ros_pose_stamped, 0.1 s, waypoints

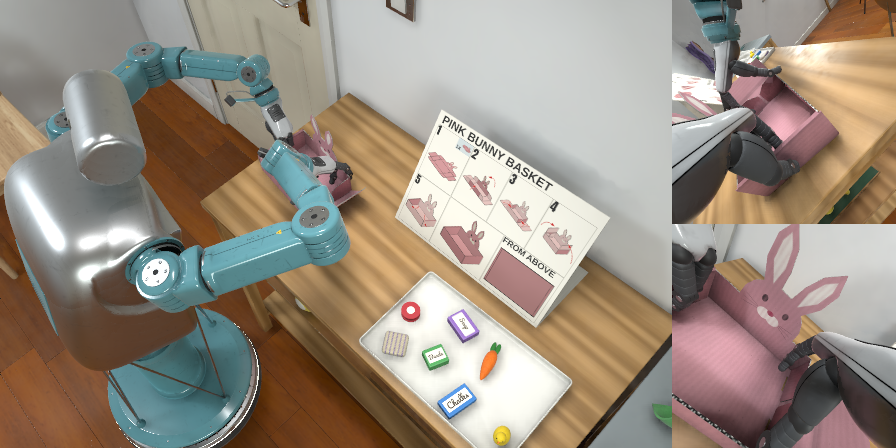R 552 -87 41, -4 0 -100, 100 -1 -4, 96, tips 13 -38 105, 21 80 125, 3 122 122. L 554 94 29, 1 -1 -100, 2 100 -1, 0, tips 18 -40 124, 17 -59 123, 7 -45 59. Base. Camera 109 -930 1268, 27 49 -83, 80 -59 -8
right_pose: {position: {x: 0.5521, y: -0.0869, z: 0.0410}, orientation: {x: -0.710, y: -0.704, z: 0.013, w: 0.015}}
right_gripper: {position: 0.0960}
right_thumb: {thumb_x: 0.0132, thumb_y: -0.0376, thumb_z: 0.1053}
right_index: {index_x: 0.0212, index_y: 0.0804, index_z: 0.1251}
right_middle: {middle_x: 0.0025, middle_y: 0.1217, middle_z: 0.1217}
left_pose: {position: {x: 0.5544, y: 0.0944, z: 0.0288}, orientation: {x: 0.008, y: 1.000, z: -0.004, w: 0.007}}
left_gripper: {position: 0.0000}
left_thumb: {thumb_x: 0.0181, thumb_y: -0.0397, thumb_z: 0.1238}
left_index: {index_x: 0.0166, index_y: -0.0594, index_z: 0.1232}
left_middle: {middle_x: 0.0068, middle_y: -0.0454, middle_z: 0.0593}
base: {forward: 0.0000, left: 0.0000, turn_left: 0.000}

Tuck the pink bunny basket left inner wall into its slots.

right_pose: {position: {x: 0.5526, y: -0.0862, z: 0.0340}, orientation: {x: -0.711, y: -0.703, z: 0.005, w: 0.005}}
right_thumb: {thumb_x: 0.0146, thumb_y: -0.0353, thumb_z: 0.1074}
right_index: {index_x: 0.0207, index_y: 0.0808, index_z: 0.1258}
right_middle: {middle_x: 0.0030, middle_y: 0.1135, middle_z: 0.1247}
left_pose: {position: {x: 0.5538, y: 0.0955, z: 0.0078}, orientation: {x: 0.007, y: 1.000, z: -0.002, w: 0.001}}
left_thumb: {thumb_x: 0.0160, thumb_y: -0.0465, thumb_z: 0.1219}
left_index: {index_x: 0.0155, index_y: -0.0614, index_z: 0.1239}
left_middle: {middle_x: 0.0067, middle_y: -0.0448, middle_z: 0.0629}
base: {forward: -0.0001, left: 0.0004, turn_left: 0.000}
